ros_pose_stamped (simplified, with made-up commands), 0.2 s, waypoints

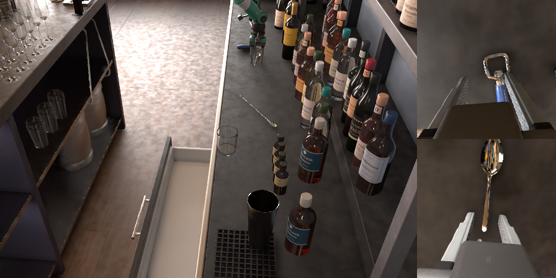R 193 -111 882, 0 0 -100, 96 -26 0, 40. L 207 108 889, 0 -1 -100, 7 -100 1, 60. Base. Camera -167 -2092 1880, 4 80 -60, 100 -5 0
right_pose: {position: {x: 0.1931, y: -0.1113, z: 0.8820}, orientation: {x: 0.795, y: 0.607, z: 0.000, w: 0.000}}
right_gripper: {position: 0.0398}
left_pose: {position: {x: 0.2067, y: 0.1083, z: 0.8890}, orientation: {x: 0.999, y: 0.037, z: 0.001, w: 0.006}}
left_gripper: {position: 0.0598}
base: {forward: 0.0000, left: 0.0000, turn_left: 0.000}

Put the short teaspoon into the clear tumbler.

right_pose: {position: {x: 0.1920, y: -0.1122, z: 0.8807}, orientation: {x: 0.795, y: 0.607, z: -0.001, w: 0.000}}
right_gripper: {position: 0.0401}
left_pose: {position: {x: 0.2065, y: 0.1084, z: 0.8920}, orientation: {x: 0.999, y: 0.036, z: 0.010, w: 0.006}}
left_gripper: {position: 0.0600}
base: {forward: 0.0001, left: -0.0001, turn_left: 0.000}
